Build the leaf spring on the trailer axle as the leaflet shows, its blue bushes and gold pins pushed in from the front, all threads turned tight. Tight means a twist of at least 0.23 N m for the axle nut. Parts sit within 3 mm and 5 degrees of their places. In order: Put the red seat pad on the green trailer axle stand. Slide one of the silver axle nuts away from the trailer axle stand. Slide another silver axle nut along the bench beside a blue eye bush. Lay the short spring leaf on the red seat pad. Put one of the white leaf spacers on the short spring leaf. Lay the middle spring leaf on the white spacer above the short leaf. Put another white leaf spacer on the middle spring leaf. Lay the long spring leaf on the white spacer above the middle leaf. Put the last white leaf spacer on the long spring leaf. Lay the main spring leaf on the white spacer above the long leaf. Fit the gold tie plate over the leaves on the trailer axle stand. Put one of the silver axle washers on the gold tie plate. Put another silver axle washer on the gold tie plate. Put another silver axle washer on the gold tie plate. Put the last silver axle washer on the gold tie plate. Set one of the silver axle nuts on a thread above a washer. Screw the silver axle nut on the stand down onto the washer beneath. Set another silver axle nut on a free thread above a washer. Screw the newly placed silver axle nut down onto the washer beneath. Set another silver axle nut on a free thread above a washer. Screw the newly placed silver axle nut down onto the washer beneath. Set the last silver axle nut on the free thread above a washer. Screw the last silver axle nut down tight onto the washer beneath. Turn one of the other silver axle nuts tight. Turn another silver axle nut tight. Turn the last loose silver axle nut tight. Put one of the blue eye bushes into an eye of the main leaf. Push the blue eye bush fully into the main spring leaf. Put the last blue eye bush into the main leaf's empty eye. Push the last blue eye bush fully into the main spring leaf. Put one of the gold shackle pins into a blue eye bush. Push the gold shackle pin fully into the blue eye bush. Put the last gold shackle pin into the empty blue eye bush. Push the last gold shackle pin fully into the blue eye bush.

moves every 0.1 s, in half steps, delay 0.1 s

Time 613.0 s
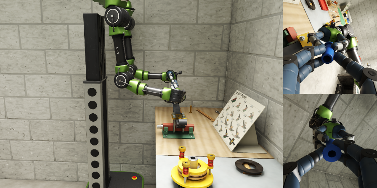C513 R559577630493473596437426475008t500487644i512513646m488512646e473560602 L557574639508531405452418469015t500516645i512483647m488484647e477561714

Lt500509501i500490500m500490500
R498498500 Lt500507500m500493500
Li500497500
Li500501500
hold
R498500500 L498498504
R499500492500500502500 L497496512
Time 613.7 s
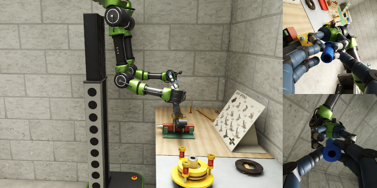C513 R559577630493473596437426475008t500487644i512513646m488512646e473560602 L557574639508531405452418469033t500526645i512475646m488475646e477561715

R498502480500502504500 L497494524502500500500
R493502455500508514500 L505500543507494505500
R487500422503520529500 L521514565515486512500
R471498390508532549500 L539534583528476521500t500496500i500504500m500504500
R451502365514546566500i500482492 L557556595539466529500
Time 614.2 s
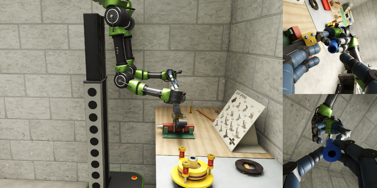C513 R558578624499472596442422477008t500487644i512513646m488512646e472561602 L559574645509535407455418465033t500526645i512476646m488475646e476561715

R430510357519556577500 L570572603548458534500
R412522359525562581500 L578580608552454536500i500501500m500501500
R403534366529566578500 L582582610554452537500t500494498i500504499m500503499
R398548375532570572500 L584584609554452539500t500498500i500501500m500501500
R401560380533576566500 L584584609554450539500t500494498i500504499m500504499
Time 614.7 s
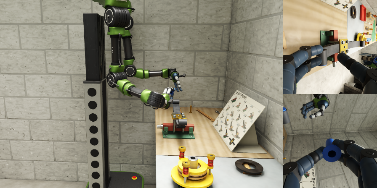C513 R546581594550473582481404481008t500487644i512513646m488512646e460561610 L573589666521566428489428432024t500521645i512480646m488479646e477561716

R409570381533580558500 L586584607556450539500t500503501i500498501m500500501
R428578377532582550500 L586584607556452537500
R450582373531582542500 L586584607556452537500
R481584371528580534500 L584582605554454537500i500499500
R513580373523574525500 L583580600554454537500
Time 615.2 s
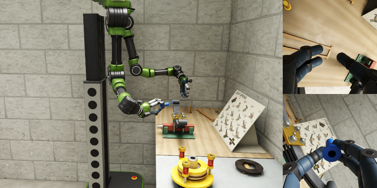C513 R530596567593490535504408461008t500487644i512513646m488512646e460560621 L591608690517592466532462413024t500521645i512480647m488480646e490559718

R531566389516560516500 L571568585547460530500
R536548416509542509500 L553552563536470522500
R526528447505524505500 L532532540523482513500
R513512473
L503504506
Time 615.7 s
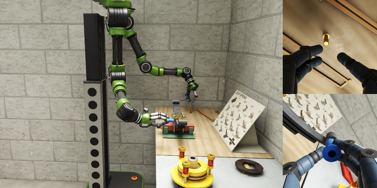C513 R535609545600500496498413450008t500487644i512513646m488512646e461560616 L605622708501600497559497419025t500521645i512480646m488480646e508552719

L498500502502500500500
hold
hold
hold
hold
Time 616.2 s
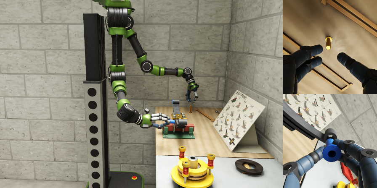C513 R536609544600500494497414450008t500487644i512513646m488512646e461561615 L605623709500600500560500420025t500521645i512480646m488480646e510552718

hold
L498498498
hold
hold
hold
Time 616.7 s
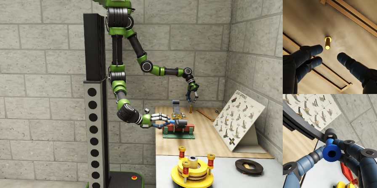C513 R536609544600500494497414450008t500487644i512513646m488512646e461561616 L605623708500600500560500420025t500521645i512480646m488480646e510552718

R506502499498500496500 L498500502
R514504498499500492500
R527504497499500488500t500515493i500482491
R532504498499500490500
R530502500 L498498500
R520500498498500496500
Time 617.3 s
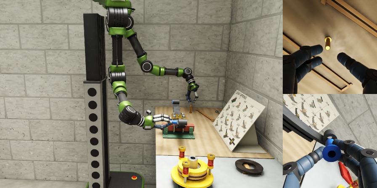C513 R540610544600495494493414450008t500486644i512512646m488511646e461561613 L606623708500600500560500420025t500521645i512480646m488480646e510552718

hold
hold
hold
R508500501
R516500500
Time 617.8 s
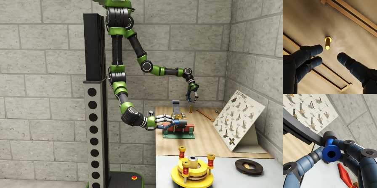C513 R543610543600493494491414451008t500486644i512512646m488511646e461561611 L606623708500600500560500420025t500521645i512480646m488480646e510552718

R524498499
R526498499t500512495i500487494m500489495
R520500498t500504499i500495499m500496499
Rt500499500i500501500m500501500
R502500500t500498500i500502500m500502500
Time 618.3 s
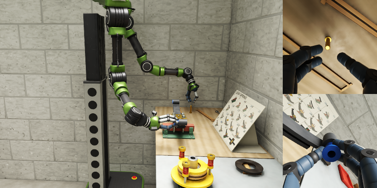C513 R547610543600493494491414451010t500486644i512514646m488512646e462561610 L606623708500600500560500420025t500521645i512480646m488480646e510552718

Rt500496500i500502499m500502499
Rt500495500i500503499m500503499
Rt500488501i500510500m500511500
Rt500485502i500511500m500513500
Rt500485503i500507501m500508501
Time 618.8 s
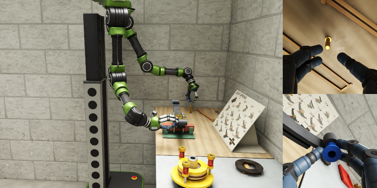C513 R547610543600493494491414451023t500480643i512521646m488520646e462561610 L606623708500600500560500420025t500521645i512480646m488480646e510552718

Rt500487503
Rt500490502
R502500500500500500500
Rt500502500
Rt500503500
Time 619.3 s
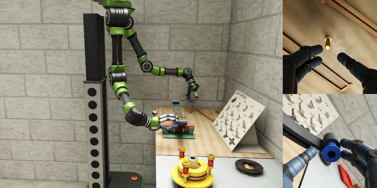C513 R548610543600493495491414450040t500469646i512526647m488525647e462561609 L606623708500600500560500420025t500521645i512480646m488480646e510552718

Rt500504500
Rt500504500
hold
R490498501t500503500
R480498502
R466498500
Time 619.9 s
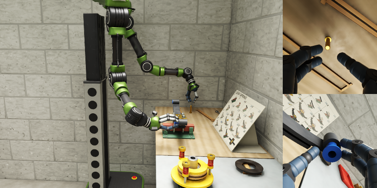C513 R547610543600493495491414450035t500473646i512526647m488525647e462561610 L606623708500600500560500420025t500521645i512480646m488480646e510552718

R458494499
R463484492t500500499
R475474487t500499500
R498476486t500499500
R515484492
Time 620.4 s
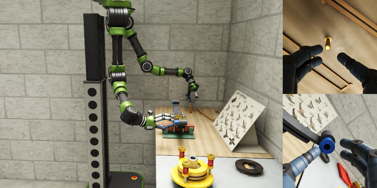C513 R541608542600493494491414450034t500474645i512526647m488525647e461561612 L605623708500600500560500420025t500521645i512480646m488480646e510552718

R529494495
R530498498
R526500499
R518498500
R512498499
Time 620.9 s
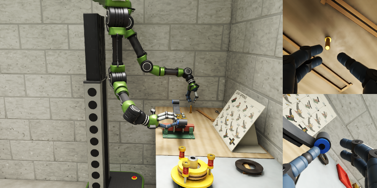C513 R546607541600493495491414450034t500474646i512526647m488525647e462561610 L606623708500600500560500420025t500521645i512480646m488480646e510552718

R512496499
hold
hold
R510496497
Rt500498501
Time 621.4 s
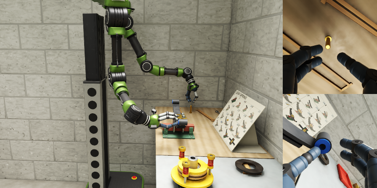C513 R547607541600494495492414450033t500475645i512526647m488525647e462561609 L605622708500600500560500420025t500521645i512480646m488480646e510552718

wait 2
R500496500
R488496501t500497502 L500500502502498500500
R466498502
R447498504 L500500502
R441498503t500501500
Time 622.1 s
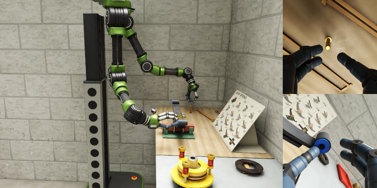C513 R545607541600494495492414450036t500472646i512526647m488525647e462561610 L606623709500600500561500421025t500521645i512480646m488480646e510552718

R451498504t500502499
R471498503
hold
R496498500
hold
